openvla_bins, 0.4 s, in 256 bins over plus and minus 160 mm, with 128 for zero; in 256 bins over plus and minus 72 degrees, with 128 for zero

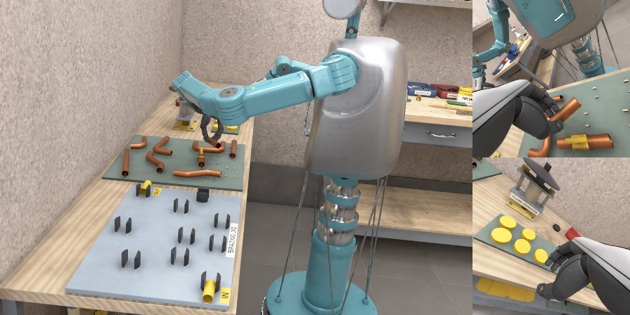R 87 -236 2065, -8 93 37, -92 -21 34, 37, tips 15 21 124, 24 72 125, 6 73 125. L -89 -70 1611, -8 93 37, -85 13 -51, 14, tips 16 -31 124, 24 -61 125, 7 -61 125. Base. Camera 634, 8 -93 -37

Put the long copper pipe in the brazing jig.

128 128 128 128 128 128 98 128 128 128 128 128 128 128 128 128 128 128 128 128 128 128 0 128 128 128 128 128 128 128 128 128 131 155 135
